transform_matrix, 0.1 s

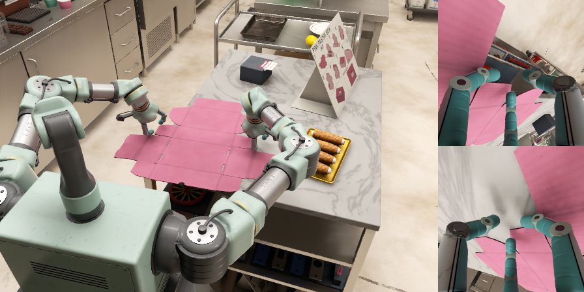R 708 -230 22, 41 -1 -91, -45 87 -21, 38, tips 0 -28 147, 22 12 145, -24 14 146. L 711 163 23, 48 0 -88, 44 86 24, 40, tips 0 28 147, 24 -14 146, -24 -14 146. Base. Camera -391 -350 867, 76 18 -62, 23 -97 0
right matrix: -0.796 -0.448 0.408 0.708 -0.492 0.870 -0.006 -0.230 -0.352 -0.205 -0.913 0.022; gripper: 0.038; thumb: 0.000 -0.028 0.147; index: 0.022 0.012 0.145; middle: -0.024 0.014 0.146
left matrix: -0.755 0.444 0.484 0.711 0.506 0.863 -0.002 0.163 -0.418 0.243 -0.875 0.023; gripper: 0.040; thumb: 0.000 0.028 0.147; index: 0.024 -0.014 0.146; middle: -0.024 -0.014 0.146
base: 0.000 0.000 0.000

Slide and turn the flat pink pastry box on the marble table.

right matrix: -0.796 -0.449 0.407 0.695 -0.494 0.869 -0.007 -0.232 -0.351 -0.206 -0.913 0.019; gripper: 0.040; thumb: 0.000 -0.027 0.147; index: 0.025 0.014 0.146
left matrix: -0.756 0.443 0.482 0.700 0.505 0.863 -0.002 0.165 -0.417 0.242 -0.876 0.021; index: 0.024 -0.014 0.147
